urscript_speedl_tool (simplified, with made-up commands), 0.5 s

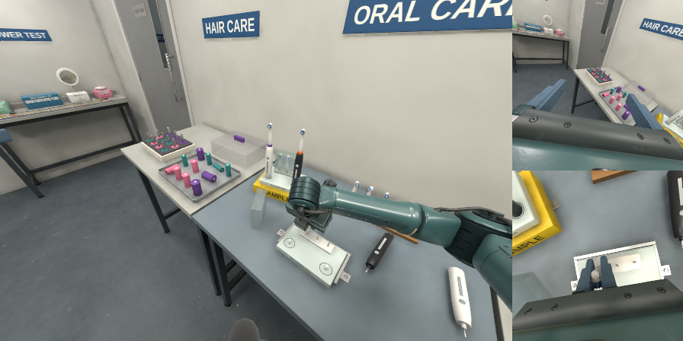R 166 451 371, 30 89 35, 75 0 -66, 12. L -484 127 271, -16 19 97, 98 -4 18, 110. Base. Head -3 34. Camera 519, 0 57 82, 100 0 0

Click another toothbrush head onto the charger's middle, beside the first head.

right: speedl(in_tool([0.013, 0.000, -0.025, 0.00, 0.00, 0.00]), a=5)
right: rq_move(205)
left: speedl(in_tool([0.000, 0.000, 0.000, 0.00, 0.00, 0.00]), a=5)
left: rq_move(0)
set_base([0.000, 0.000, 0.000])
set_head([0.00, 0.00])
